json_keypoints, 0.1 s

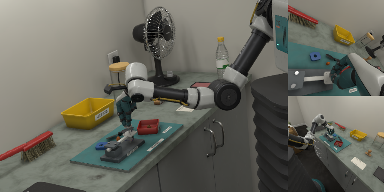R 553 -291 108, 1 0 -100, 30 -95 0, 3, tips 15 37 124, 24 53 125, 6 58 125, -10 43 56, -22 42 51. Base. Camera 709 1344 742, -13 -94 -31, -97 18 -14
{"arm": {"points": [551.6, -291.5, 227.9, 549.3, -280.3, 107.9, 556.2, -302.7, 108.0], "thumb": [14.8, 37.1, 124.0], "index": [24.2, 52.6, 125.2], "middle": [6.4, 58.3, 125.0], "ring": [-10.3, 43.1, 56.0], "little": [-22.0, 41.7, 50.6]}, "base": [0.0, 0.0, 0.000]}

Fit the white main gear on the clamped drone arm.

{"arm": {"points": [551.6, -291.8, 218.1, 549.8, -282.2, 98.1, 555.7, -301.3, 98.1], "thumb": [15.7, 47.0, 121.0], "index": [22.8, 49.4, 124.2], "middle": [5.4, 51.3, 122.0], "ring": [-10.6, 42.7, 55.9], "little": [-21.2, 40.9, 51.2]}, "base": [-0.1, 0.0, 0.000]}
